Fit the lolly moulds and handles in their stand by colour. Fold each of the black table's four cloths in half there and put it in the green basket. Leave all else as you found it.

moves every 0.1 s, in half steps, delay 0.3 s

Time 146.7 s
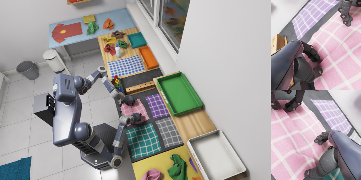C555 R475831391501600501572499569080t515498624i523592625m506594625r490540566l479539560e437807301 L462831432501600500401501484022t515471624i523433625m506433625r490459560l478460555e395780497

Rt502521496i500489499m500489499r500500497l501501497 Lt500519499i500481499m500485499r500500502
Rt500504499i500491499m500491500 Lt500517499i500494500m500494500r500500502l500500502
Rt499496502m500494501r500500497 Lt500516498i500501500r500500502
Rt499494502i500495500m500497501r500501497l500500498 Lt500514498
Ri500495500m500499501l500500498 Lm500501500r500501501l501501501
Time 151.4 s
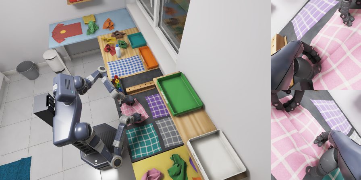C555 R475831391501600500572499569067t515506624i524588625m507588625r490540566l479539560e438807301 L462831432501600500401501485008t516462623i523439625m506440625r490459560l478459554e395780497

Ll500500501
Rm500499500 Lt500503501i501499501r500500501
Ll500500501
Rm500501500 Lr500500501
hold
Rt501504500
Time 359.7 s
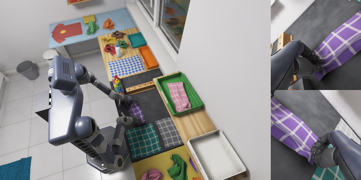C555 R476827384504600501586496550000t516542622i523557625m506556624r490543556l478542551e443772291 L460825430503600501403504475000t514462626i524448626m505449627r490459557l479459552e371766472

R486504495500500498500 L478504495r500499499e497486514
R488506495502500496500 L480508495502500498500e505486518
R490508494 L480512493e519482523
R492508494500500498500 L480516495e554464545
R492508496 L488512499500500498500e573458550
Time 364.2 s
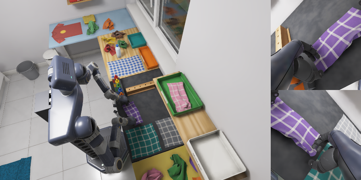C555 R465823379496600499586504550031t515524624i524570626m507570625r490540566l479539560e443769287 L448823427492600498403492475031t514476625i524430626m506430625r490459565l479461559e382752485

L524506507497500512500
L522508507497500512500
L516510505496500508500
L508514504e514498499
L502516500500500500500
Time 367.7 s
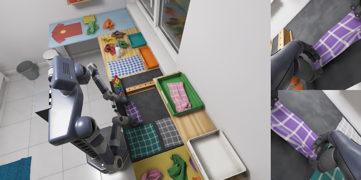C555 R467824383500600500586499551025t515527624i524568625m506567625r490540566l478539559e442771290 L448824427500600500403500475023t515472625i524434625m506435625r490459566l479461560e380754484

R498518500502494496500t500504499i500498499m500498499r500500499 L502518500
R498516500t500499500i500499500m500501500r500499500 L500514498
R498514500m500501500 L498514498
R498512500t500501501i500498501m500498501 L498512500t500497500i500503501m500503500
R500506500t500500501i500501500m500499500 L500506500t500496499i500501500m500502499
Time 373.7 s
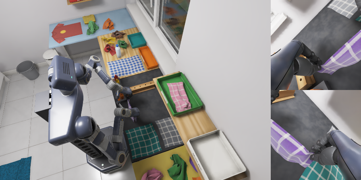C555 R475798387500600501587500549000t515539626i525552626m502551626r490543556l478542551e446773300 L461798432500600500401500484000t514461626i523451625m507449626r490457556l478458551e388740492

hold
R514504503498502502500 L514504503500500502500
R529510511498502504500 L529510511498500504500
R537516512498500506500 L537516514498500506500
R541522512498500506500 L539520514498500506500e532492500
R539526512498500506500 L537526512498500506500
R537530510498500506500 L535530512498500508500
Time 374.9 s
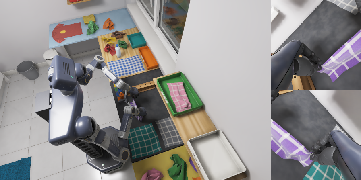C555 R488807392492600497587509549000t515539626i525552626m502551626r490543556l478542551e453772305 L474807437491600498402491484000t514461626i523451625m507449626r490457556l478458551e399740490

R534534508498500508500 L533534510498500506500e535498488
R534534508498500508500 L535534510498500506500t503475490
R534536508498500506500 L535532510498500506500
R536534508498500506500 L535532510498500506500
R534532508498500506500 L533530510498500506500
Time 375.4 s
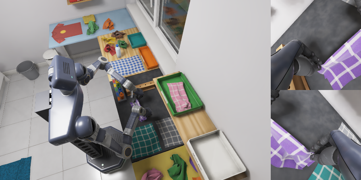C555 R498816395484599495586517548000t515539626i525552626m502551626r490543556l478542551e458769310 L484816440484599495403483484000t514461626i523451625m507449626r490457556l478458551e407741487

R533526510498502506500 L531526511498500506500
R532522508498502504500e525480527 L530522509498500506500
R530516507498500504500 L530516509498500504500
R528512507 L526512509
R526510507500500502500 L524508507500500502500
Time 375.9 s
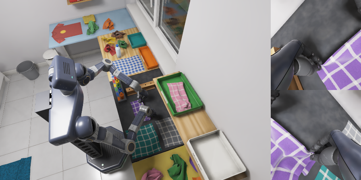C555 R507825398477597493585524548000t515539626i525552626m502551626r490543556l478542551e464766317 L493825443477597493404476485000t514461626i523451625m507449626r490457556l478458551e416742482

R522508505500500502500 L520506507
R512504501 L512502503500500502500e517496489
Le510494496
hold
hold
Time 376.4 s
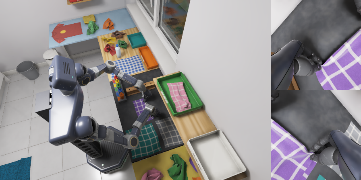C555 R515829400473596492584527548000t515539626i525552626m502551626r490543556l478542551e469761323 L501829445474596492405473485000t514461626i523450625m507449626r490457556l478458551e423743478

hold
hold
R500498500500500496500t502524491i496489496m503489494r500500501l500500501 L500498500502500496500t503477491i498509496m498510495r500500501l500500501
R502498502502500492500t501515495i497494498m503493496r500500503l500500503 L502498500502500492500t502486495i499503499m499505497r500501504
R502496502504500490500t500500498i499506500m503505498r500498508l501498506 L502498500504500490500t501500498i500493500m499495499r500502508l501502504
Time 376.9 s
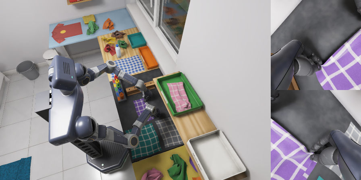C555 R516829400474596492584527548000t515539626i525552626m502551626r490543556l478542551e469761323 L501829445473596492405473485000t514461626i523450625m507449626r490457556l478458551e424742477

R502496502504500490500i499501499m500503499r500499506l501498507 L502498500504500490500t501499499i500494501m500498499r500501506l501503507
R502496502504500490500t498492498i499509499m500512499 L504496500504500490500t501508499i500487499m499489500r500501503
R500498502504500490500t498496499i500503499m500505500r500500502l500499503 L504496498504500490500t500505500i500493499m500495500r500500502
R500498502504500490500t499490500i500509499m500510500r500500502 L504496498504500490500t500510500i500491499m500491500r500500502l500500502
R502498502504500490500t500496500i500504500m500503500 L502498498504500490500t500503500i500498500m500497500
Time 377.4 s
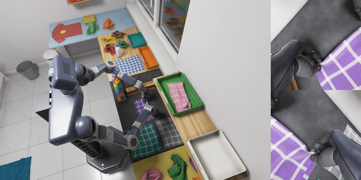C555 R517829401482598494586519548003t516538624i524556626m506556625r490541563l479540558e467763321 L503829446482598495403481484003t515462624i524444626m507444625r490459563l479461557e421743478

R498496500503500488500t500494500i500506500m500505500r500500502 L498498498503500488500t500506500i500495500m500494500r500500502
R494496500503500486500t500496500i500504500m500503500r500499501 L494496496503500486500
R492496498505500486500i500503500m500503500r500499501 L492496496503500486500t500504500r500501501e480510505
R488496497505500486500t500497500i500503500m500503500 L490496494505500484500t500503500i500498500m500498500e480512505
R488496499505500484500e483512485 L488496493505500484500e474520501
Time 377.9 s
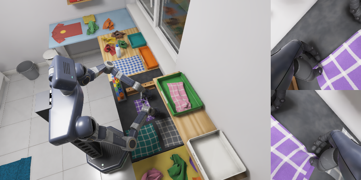C555 R518828402491600497587509549020t515529624i524565625m506565625r490541565l478539559e465764320 L504828446491600498402491484020t515471624i524435625m506435625r490459565l479461559e419745479

R488496499505500484500t501498500m500502500 L488494493505500484500t500502500i500498500m500498500
R488494497505500484500 L490496494505500486500
R486496497505500486500t500498500i500501500m500501500 L490496494505500486500t500502500i500498500m500498500
R488496499505500486500m500501500 L488496495505500484500
R490496498503500484500i500501500m500501500 L488496493505500484500
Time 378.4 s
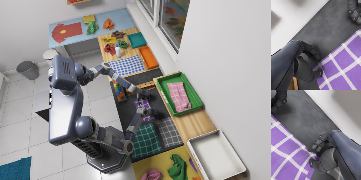C555 R516827402506600502587494549027t515526624i524568625m506568625r490540566l478539559e460769315 L502827444506600502402506484027t515474624i524432625m506432625r490460566l479461559e411750480

R492502498503500488500i500501500 L492502494503500488500
R492508498504500492500 L494506496502500492500
R496512498 L496510498
R498512498 L498512498
R500512498 L500512500
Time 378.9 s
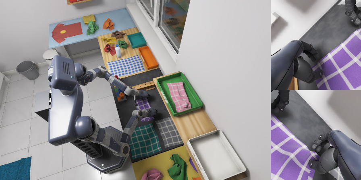C555 R513827402519598506585480548030t515524624i524570625m506570625r490540566l478539559e452774313 L500827443519598506403520484030t515476624i524430625m506430625r490460566l479461559e401759477

R498510498 L500510498
R498506498 L498506498
Rt501499501
hold
hold
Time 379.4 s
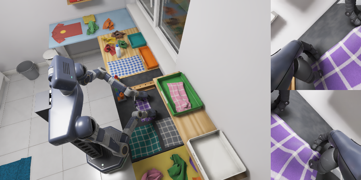C555 R513830402520598507585480548030t514525624i524570625m506570625r490540566l478539559e451774313 L500830443520598506403520484030t514475624i524430625m506430625r490460566l479461559e400760476

R504504500t501498501 L504504502502502500500t502502500
R510506500498498500500 L508502504502504500500t502502501
R514506497498496500500t501498501 L510504504502506500500e514488507
R516506497500496498500 L510504504500506500500
R516508497500496498500t499501500 L510506504500506500500
R516508497 L510506504502506500500t500497500
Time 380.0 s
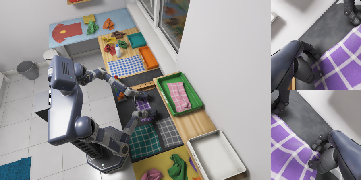C555 R514829402519598506585480549032t515523625i524570625m506570625r490540566l478539559e452774314 L501830443519598506403520486032t515477624i524430625m506430625r490460566l479461559e402760476

R516510497498498498500t497505499e516490501 L510506504t500496499
R518510497498496498500t496507499e516490499 L512506505502504498500t500495499
R520510495t496510498 L512506505502506498500t500495499
R520508495500498498500t495511498 L510504504502506500500
R516500495500498496500t495512498 L506496502
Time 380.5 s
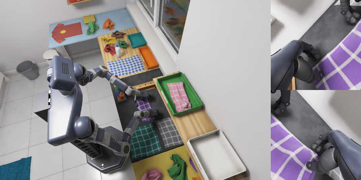C555 R517829403519598507583480552038t518517625i524570625m506570625r490540566l478539559e455772314 L503829444519598506402520491034t516479625i524430625m506430625r490460566l479461559e405756478

R510488496500498496500t496510498 L504486500
R502476498500498498500t499504499 L500476500t499499500
R496472498t501498501 L496470498500502500500t499501500i500499500
R498476498498500504500t502501500i500498499m500497499r500500499 L498476500498502504500t500496499i500502500m500503499r500500499
R502484498496500510500t502498501i500497500m500497500r499500500 L500484502496500510500t500499500m500502500r499500500
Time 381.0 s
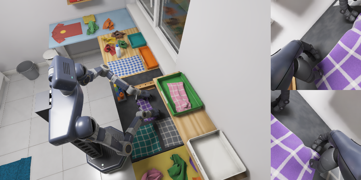C555 R521829402519598506582480554027t513528623i524570625m506570625r490540566l478539559e458770313 L506829445519598506402520494029t516475624i524430625m506430625r490460566l479461559e407754479

R504490498497500514500t501503500i500498500m500497500r500500499 L504492502497500514500t500497500i500501500
R504494498497500514500t500499501r500500501 L504494502497500514500t500493498i499503499m500503499r500499498l500499498e540454508
R504494498495500514500t500502500 L502494502495500514500t500501500i500499500m500501500r501500500l501500500
R502494498495500514500t501507498i499497499m500496498r500500498l501501498 L502492502495500514500t500496499i500503500m500503499r500500499l501500499
R502494498497500512500t500501500i500501500m500499500r500501500l501500500 L502494502497500512500t500502502i500500501m500501501r500500501l500500501
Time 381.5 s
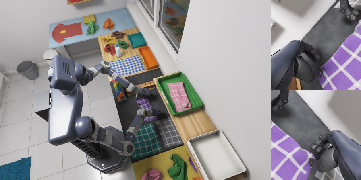C555 R521824402513599504583487554024t515528624i524567625m506567625r490540566l478539559e462767313 L505824445513599504401513495026t515473624i524432625m506432625r490460566l478461559e411747482

R500496498496500510500t501506499i500498500m500497499r500500499l500500499 L500494502496500510500t500503501m500499500r500500501l500500501
R500496498498500506500t501510497i500495499m500495499r500500497l500500498 L500496500498500506500t500496500i500502500m500503500r500499500l500500501
Rt500497501i500499501m500500501r500500501l500500501 Lt499500500m500501500r500500501
Rt500499500i500501500m500500501r500500501 Lt500493498i500503499m500503499r500500499l500500499
Rt499491502i500501501m500503501l500500502 Lt500502500i500501500m500499500r500500501l501500500
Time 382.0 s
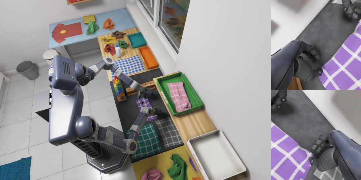C555 R521823402501600500584499554019t515532623i524567625m506565624r490541565l479539559e467763315 L506823446501600500400501494022t515471624i523433625m506435625r490460565l479461559e419737483

R496500498500498500500t499495501i500500501m500502500r500500501 Lm500499501
R492502494500494500500e502496490 Lt500504501l500500501
R485502489502488498500t500497501e497500482 L496498498t500502501
R479502485502484496500i500500499m500501500e491504474 L494498498
R475504485502484494500i500501499
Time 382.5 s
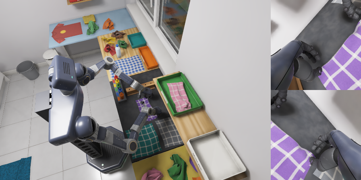C555 R521823402500600500584500555019t515531624i523565625m506564625r490540566l479539559e467763315 L506823446500600500400500494018t515469623i523436625m506436625r490460566l479461559e420736483

R475506485500482494500 L494500496
R475506483500482496500t500499500m500501500 L494500496
R477506483502482496500i500501500 L494498496
R477506485502482496500m500501500
R477506485500482496500 L496498498
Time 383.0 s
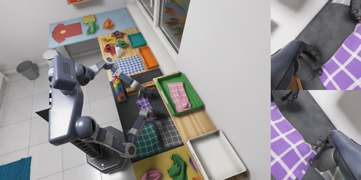C555 R516824398504600501575497566023t515528625i523566625m506566625r490540566l478539559e464764308 L505823446500600500400500494021t515471624i523436625m506435626r490459566l478461560e419736483

R477506485500484496500 L494500498
R483512489500488498500
R492516494
R498518498500498500500
R498516500
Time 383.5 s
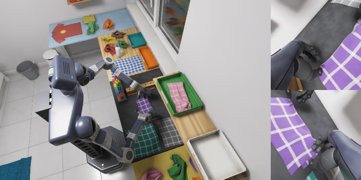C555 R511826394508600502563494577025t515527625i524567625m506567625r490540566l478539559e460765301 L504822445500600500400500494020t515471624i523436625m506435626r490459566l478461560e419737484

R498514498
R498512498
hold
R498506498500502500500t500498500i500503500m500503500
R502506500500508502500t501497500
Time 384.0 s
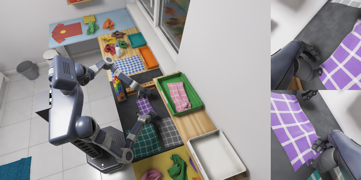C555 R510831394508600502561493579024t515527625i524567625m506567625r490540566l478539559e459765301 L504823445500600500400500494020t515471624i523436625m506435626r490459566l478461560e418737484

R504506500500516502500t501494500i500504500m500504500
R504506500500520502500t501494500
R504506500500518502500t501493500i500504500m500504500
R504506498500516502500t501493500e497508512
R504506498502516502500t501491500i500504500m500504500
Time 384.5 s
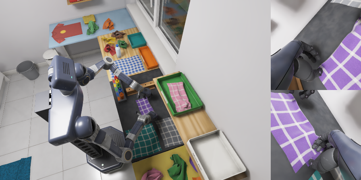C555 R511831394507600502565494576030t515525624i524570625m506570625r490540566l478539559e458767302 L504823445500600500400500494020t515471624i523436625m506435626r490459566l478461560e419737484

R504504498502516502500
R502504498500514502500t501490501i500504500m500504500
R502504500500512502500t502490501
R502504500500510500500
R498506498500506500500t502492501i500501500
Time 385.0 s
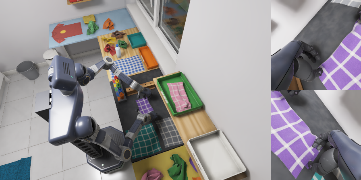C555 R512831394505600502576495565041t515519623i524575625m506575625r490540566l478539559e456770305 L504823445500600500400500494020t515471624i523436625m506435626r490459566l478461560e418737484

R496504498t502491500i500503500m500503500
R496502498t502491500
R496496498t502490500
R496488498t502492501
R498478498t500498501
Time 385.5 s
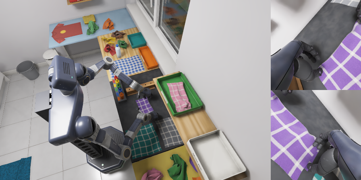C555 R514831394505600501580495559048t515515624i524578625m506578625r490540566l478539559e456770307 L504823445500600500400500494020t515471624i523436625m506435626r490459566l478461560e418737484

R500472498t499506500
R498470498t499508500
R498480498
hold
hold
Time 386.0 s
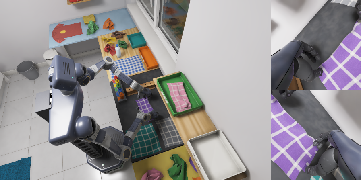C555 R513827394504600502580495559058t516507625i524580625m506580625r490540566l478539559e456770307 L504823445500600500400500494020t515471624i523436625m506435626r490459566l478461560e418737484

hold
R494506496500496500500t499501500i500499500m500499500
R488510495500490500500t500507499i500497500m500497500r500500499l500500499
R486514493500488498500t500504499i500495500m500495500r499500500l501500500 L498498498
R488514493500488498500t500504500i500495500r499500500e499496486
R488516493500488498500t500503500i500496500m500495500r500500501l500500501e503494488
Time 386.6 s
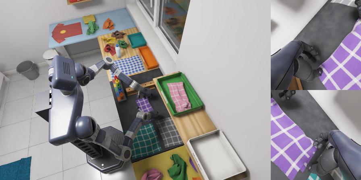C555 R512826394504600502579496561051t515513625i524580625m506580625r490540566l478539559e456770305 L504823445500600500400500494020t515471624i523436625m506435626r490459566l478461560e418737484

R490516493500488498500i500496500m500496500e502496490
R492518496t500504500
R496516498t500504500r500500499l501500499
Rt499502500l501500500
Rt501505500i500498500m500498500l500500499
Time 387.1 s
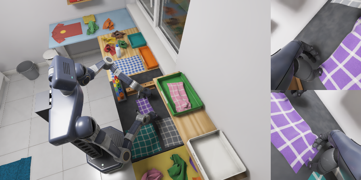C555 R510829393506600502572494569039t516520624i524574625m506573625r490540566l478539560e455769302 L504823445500600500400500494020t515471624i523436625m506435626r490459566l478461560e418737484

Rt501512498i499494499m500494499r500500497l500500498
R500506498500500500500t501503500i500499500m500499500r500500501l500499500
Rt501501500i500502500m500502500r500500501l500500501
Rt501499501i501504501m500504501
hold
